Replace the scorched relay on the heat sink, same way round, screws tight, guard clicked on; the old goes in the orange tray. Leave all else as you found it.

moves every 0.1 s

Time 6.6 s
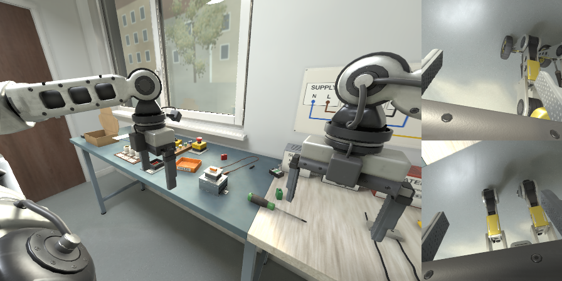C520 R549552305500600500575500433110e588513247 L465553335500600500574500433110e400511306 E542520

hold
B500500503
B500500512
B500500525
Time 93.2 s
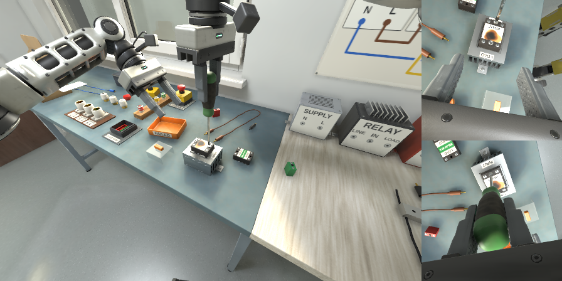C542 R496539333500600500429500429029e556494294 L470555347560574471456500410064e402533303 E506542

R499499501500559500500
R499500501500560500500e494488493
R499500501500560500500
R500499501500559500500
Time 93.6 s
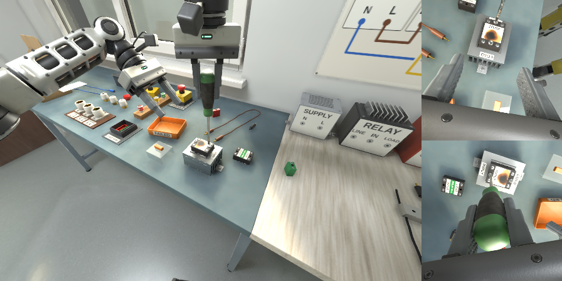C542 R496539334500600500400500509029e554489291 L470555347560574471456500410064e402533303 E506542

R500499501500559500500
R500500501500559500500
R500500501500559500500
R501499501500559500500
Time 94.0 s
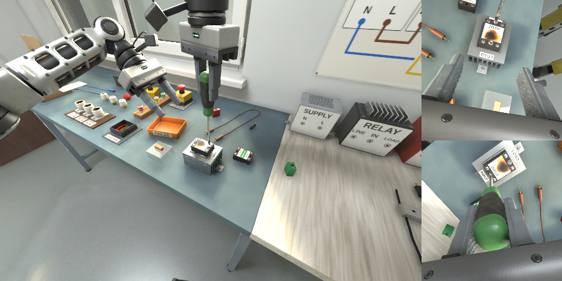C542 R496539334500600500443500582029e552486289 L470555347560574471456500410064e402533303 E506542

R501500501500556500500
R500501500500535500500e494493494
R500502500500513500500
R500505500
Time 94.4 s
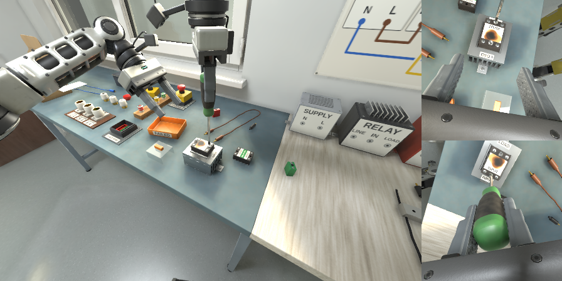C542 R496539335500600500482500598029e550483286 L470555347560574471456500410064e402533303 E506542

R500507500
R500505500
R500502500500500500500
hold
hold
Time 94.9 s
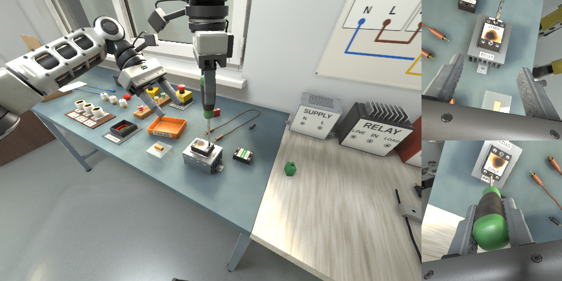C542 R496541334500600500482500598029e550483287 L470555348560574471456500410064e402533303 E506542

R500502500500476500500
R499502500500451500500
R499502500500441500500
R500502500500440500500
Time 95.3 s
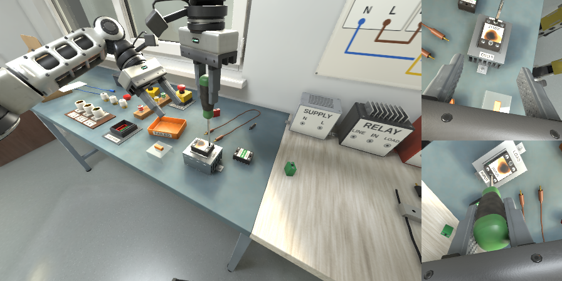C542 R496541334500600500426500567029e552486289 L470555347560574471456500410064e402533303 E506542

R500502499500440500500
R500502499500440500500
R501502499500439500500e506509506
R501502500500439501500
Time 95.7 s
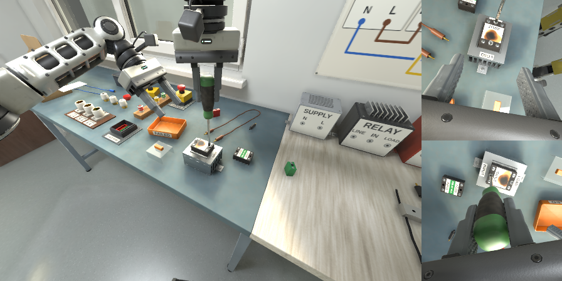C542 R496540334501600500401501485029e554490292 L470555348560574471456500410064e402533303 E506542

R501502500500440501500
R501502500500440500500
R500502500500439500500
R501502500500439500500
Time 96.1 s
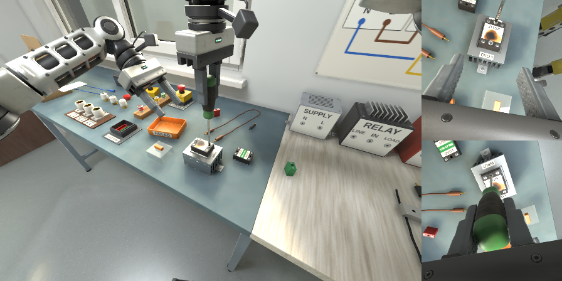C542 R497540333501600500448501415029e556495295 L470555348560574471456500410064e402533303 E506542

R501502500500440501500e504508505
R501502501499440501500
R501502501499440500500
R501502501499439500500
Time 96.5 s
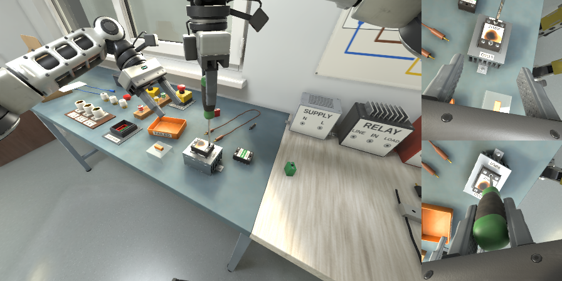C542 R497541334501600500532500405029e557498296 L470555347560574471456500410064e402533303 E506542

R501502501499439501500
R501502501499440501500
R500502501500440500500
R500502501500440500500e500506503
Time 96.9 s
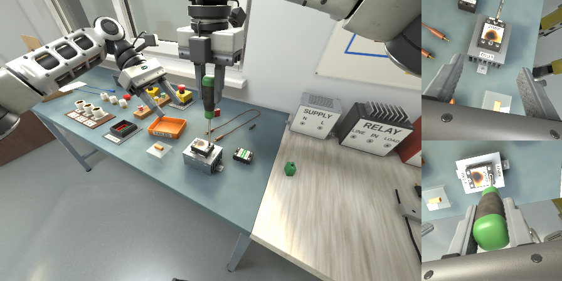C542 R497540334500600501593500464029e558502298 L470555347560574471456500410064e402533303 E506542

R500502501499440500500
R500501501499443500500
R499497501500463500500
R500494500500490500500
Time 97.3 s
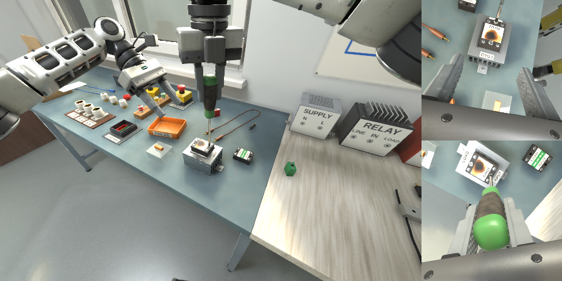C542 R497540334500600500596500527029e557504299 L470555347560574471456500410064e402533303 E506542

R500493499500522500500
R501497499500546500500
R501499499500557500500
R500500499500559500500e501491496
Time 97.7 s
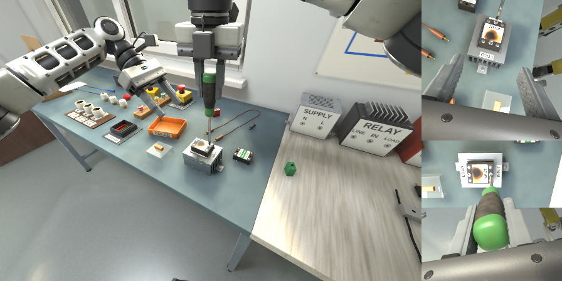C542 R497539334500600500592500462029e557502298 L470555347560574471456500410064e402533303 E506542

R500500499500559500500
R499500498500559500500
R499499499500559501500
R499499499500559500500
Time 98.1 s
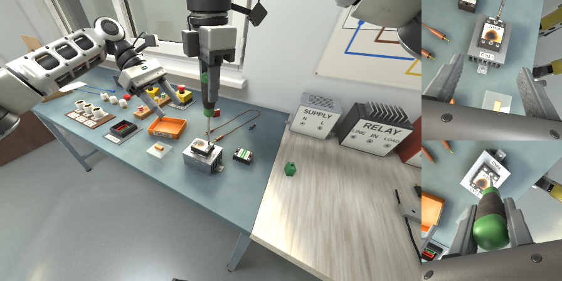C542 R497539334500600500530500405029e557499296 L470555347560574471456500410064e402533303 E506542

R499500499500559500500
R499500500500559500500e498489494
R499500500500560500500
R499499500500560500500
